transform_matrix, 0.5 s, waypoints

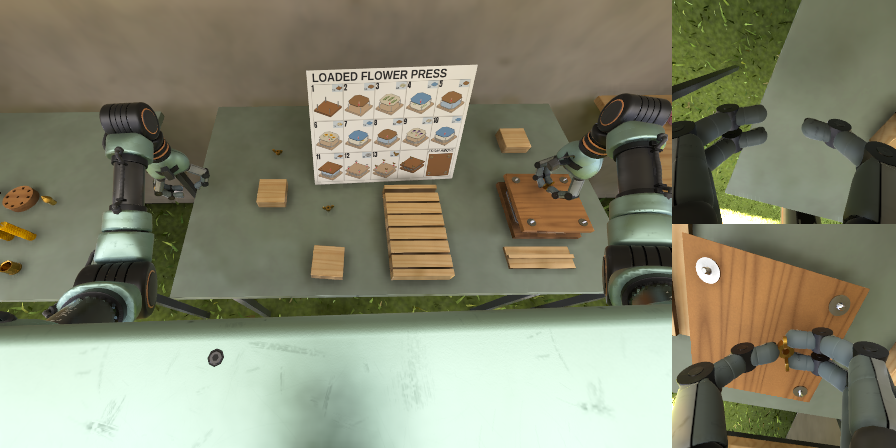R 500 -566 89, -1 0 -100, 96 27 -1, 5, tips 0 -13 129, 12 9 130, -12 10 131. L 534 376 73, 0 0 -100, 35 -94 0, 30, tips 0 24 130, 12 -23 131, -12 -23 131. Base. Camera 117 -3 682, 45 -1 -89, -3 -100 0
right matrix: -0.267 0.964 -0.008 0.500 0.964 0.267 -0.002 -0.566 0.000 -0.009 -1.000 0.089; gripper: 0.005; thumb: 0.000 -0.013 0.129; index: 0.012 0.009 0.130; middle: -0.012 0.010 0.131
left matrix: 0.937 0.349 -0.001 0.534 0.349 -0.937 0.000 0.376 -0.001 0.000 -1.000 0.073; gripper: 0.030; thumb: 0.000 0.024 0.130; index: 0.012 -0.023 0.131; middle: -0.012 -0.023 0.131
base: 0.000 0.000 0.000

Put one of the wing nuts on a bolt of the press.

right matrix: -0.931 0.364 -0.005 0.528 0.364 0.931 -0.007 -0.539 0.003 -0.008 -1.000 0.095; gripper: 0.000; thumb: 0.000 -0.009 0.127; index: 0.012 0.006 0.129; middle: -0.012 0.006 0.129
left matrix: 0.937 0.349 -0.001 0.534 0.349 -0.937 -0.001 0.376 -0.001 0.001 -1.000 0.073; thumb: 0.000 0.025 0.130
